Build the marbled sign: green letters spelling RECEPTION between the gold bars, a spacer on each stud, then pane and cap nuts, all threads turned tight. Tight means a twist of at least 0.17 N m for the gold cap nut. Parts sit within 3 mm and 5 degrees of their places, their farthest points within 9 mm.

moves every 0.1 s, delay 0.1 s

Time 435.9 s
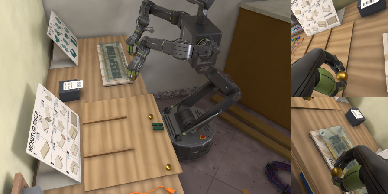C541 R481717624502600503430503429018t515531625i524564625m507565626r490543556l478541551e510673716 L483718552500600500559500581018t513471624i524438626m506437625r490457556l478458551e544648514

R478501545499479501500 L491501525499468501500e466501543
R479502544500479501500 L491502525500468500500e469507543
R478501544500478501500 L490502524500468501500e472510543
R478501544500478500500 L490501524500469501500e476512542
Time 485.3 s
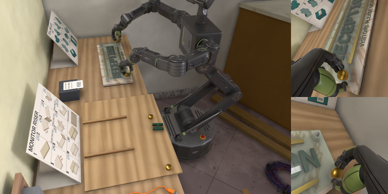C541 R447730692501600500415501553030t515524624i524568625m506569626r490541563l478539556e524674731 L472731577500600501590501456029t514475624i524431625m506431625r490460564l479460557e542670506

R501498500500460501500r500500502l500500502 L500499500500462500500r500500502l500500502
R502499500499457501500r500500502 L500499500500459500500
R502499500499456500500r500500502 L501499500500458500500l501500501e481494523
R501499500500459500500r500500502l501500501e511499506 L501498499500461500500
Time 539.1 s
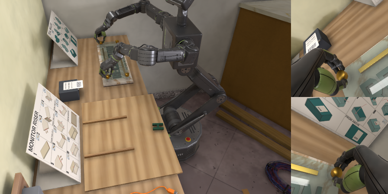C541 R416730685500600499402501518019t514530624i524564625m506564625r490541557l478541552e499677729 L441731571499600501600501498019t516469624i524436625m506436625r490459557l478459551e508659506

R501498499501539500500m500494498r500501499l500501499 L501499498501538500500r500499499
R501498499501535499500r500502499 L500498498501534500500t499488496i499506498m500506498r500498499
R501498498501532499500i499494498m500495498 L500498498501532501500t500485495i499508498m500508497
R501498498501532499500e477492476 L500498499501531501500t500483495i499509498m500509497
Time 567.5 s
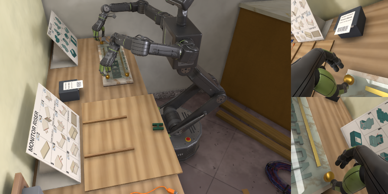C541 R415723685501600500442500418035t515522624i524571625m506572626r490540566l479539559e498678729 L441724570499600501557500582035t515478624i523428625m506428625r490460566l479461559e497655528

R502500500t500501500m500498499 L501501500t500499500i500501500m500501500
R502502501t500503500i500499500m500497499 L500503501t500497500m500502500r500500499
R504505502t500499501i500501501m500499500 L501506502t500499500m500501500r500499500
R505506502t500503500i500499500m500498500 L501507502t500497500i500501500m500502500
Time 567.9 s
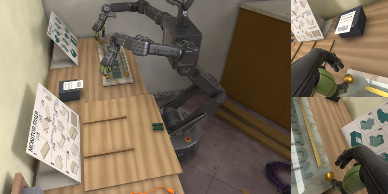C541 R416724685501600500442500418032t515524624i524571625m506570625r490540566l479539559e499678730 L441725570499600501558500582032t515476624i523429625m506430625r490460566l479461559e496656528

R504506501t500499500m500501500 L502508501t500501500m500499500
R503506500i500499500 L502508500m500499500
R502506499m500501500 L501508499
R501506499 L501507499r500501500
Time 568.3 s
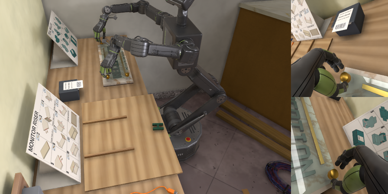C541 R417727686501600500442500419033t515523624i524571625m506571625r490540566l479539559e500679730 L441729571499600501558500582032t515477624i523429625m506429625r490459566l479461559e495658529

R501506499 L501505499
R501505499 L501503500
R502503499
R502501499
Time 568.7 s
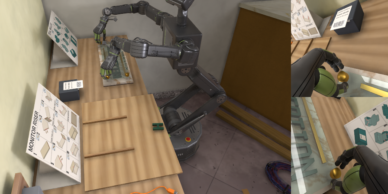C541 R417730685501600500442500419033t515523624i524571625m506571625r490540566l479539559e500680730 L441731571499600501558500582033t515477624i523429625m506429625r490460566l479461559e495659529

R501500500
hold
hold
hold
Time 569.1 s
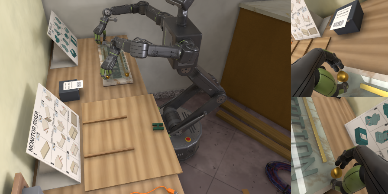C541 R417731686501600500442500419033t515523624i524571625m506571625r490540566l479539559e500680730 L441731571499600501558500582033t515477624i523429625m506429625r490460566l479461559e495659529

Rt500510500i500495500m500490500 Lt500490500i500510500m500510500
Lt500495499i500501500m500503499
Rt500505500i500494500m500495500 L502499500501501500500t500497500i500502500m500503500
R502499500500501500500t500498500i500494500m500500499 Lt500502500i500504500m500505500
Rt500504499i500498500m500497499 L501499499500501500500i500504500m500504500
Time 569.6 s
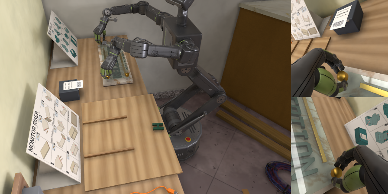C541 R417731686501600500442500419022t515528625i524565626m506565626r490540566l479539559e500680730 L441731571499600501558500581025t515473624i523433625m506434625r490460566l479461559e495659528

R501499500500501500500t501515496i499495498m500492497r500500498l500500498 Li500505500m500504500
R501499500500502500500t502520494i499492497m500490497r500500497l501500497 L502499500500502500500t500491498i500502499m500503498r500500499e500496502
R502498500500504501500r500500497 L502499500500504500500t501481495i499506498m500507497r500500497l500500498
R502498499500507501500m500490497r500500497l501501497 L502499500500508500500t502474492i498511496m500511495
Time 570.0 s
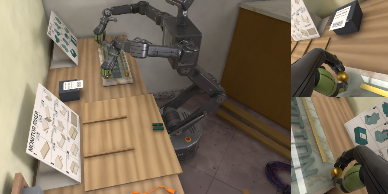C541 R417731686501600500440500420019t515530624i524563625m506564625r490540563l479539557e501680731 L441731571499600501560500580021t515473624i524437625m506437625r490460566l479461559e495658528

R501498499500510500500m499490496r500500497 L501499500500510500500r500500497l501500497
R501498499500512500500r500500497l500500498 L501499499500512500500i498513495m499513494r500500497
R501498499500513500500r500500497l500500498 L501499499500513501500r500500497l501499498
R501498500501513500500t504520493i498492497m500489495l500500498 L501499500500513501500i498513496m499512495r500500497l500500498
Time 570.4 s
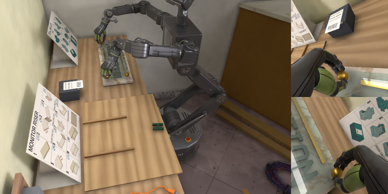C541 R417731686500600499428500431018t513530624i524563625m506564625r490540560l479540554e503679732 L441731571499600501572500569018t517471624i523437625m506439625r490460562l479461556e497658524

R501498500501513500500t506522493i498491497m500488495r500501497l500501498 L501498500500512500500
R500498500500513500500t507524491i497489496m500486494l500501498 L501498500500512500500t499477492m500510496r500499497l500500498
R500498500500513500500t508524491 L501499500500513500500
R501498500500513500500t509525491r500501499l500501499 L501499500500513500500t496477492i499514495l500499498
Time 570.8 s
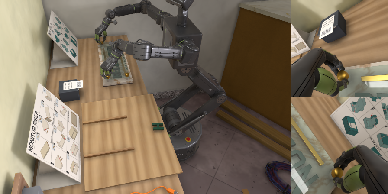C541 R417731685501600500416500446017t510531624i524562625m507563625r490541557l478541552e505679733 L441731571499600501584500555017t519471624i523436625m505440625r490460558l479460553e499658520

R501498500500513500500t511525491i498490497 L501499500500513500500e506498491
R501498500501513500500 L501499501500513500500t493477492m501508496r500499499l500499499
R501498501501513500500t513525491m498486494r499502499 L501499501501513500500
R501499501500513500500 L501499501501513500500t491478491r499499499l500499499
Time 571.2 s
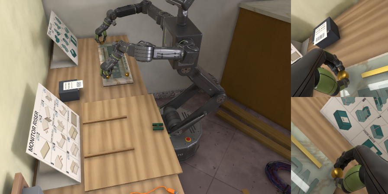C541 R417731685500600500407500462017t509531624i524562625m507564625r490542556l478542551e505679733 L441731571499600500592501538017t521470624i524437625m505441624r490459557l478459552e502658516

R501499500500512500500 L501499501500513500500
R501499500501509500500t514524491 L501499501500510500500
R501499500501506500500 L501499501501506500500t489477491r500498499
Rt515524491 L501499502501503500500
